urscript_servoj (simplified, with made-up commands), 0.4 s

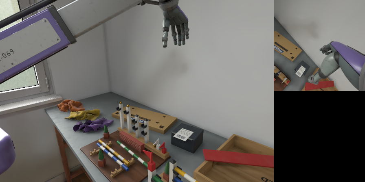R joints 36 115 198 21 -84 -32, 660 -343 494, 0 0 -100, 100 0 0, 93, tips 15 -10 122, 21 103 119, 4 105 123, -13 105 119, -28 101 98. Torso joints 706. Base. Camera 44 -620 512, 76 57 -30, 59 -81 -4
servoj([0.6242, 2.0108, 0.198, 0.3612, -1.4695, -0.5603])
rq_move(0)
set_thumb([0.015, -0.010, 0.122])
set_index([0.021, 0.103, 0.119])
set_middle([0.004, 0.105, 0.123])
set_ring([-0.013, 0.105, 0.119])
set_little([-0.028, 0.101, 0.098])
set_torso([0.706])
set_base([0.000, 0.000, 0.0000])

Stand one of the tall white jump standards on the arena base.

servoj([0.6263, 2.0105, 0.198, 0.3630, -1.4701, -0.5616])
set_base([0.017, 0.064, -0.0001])
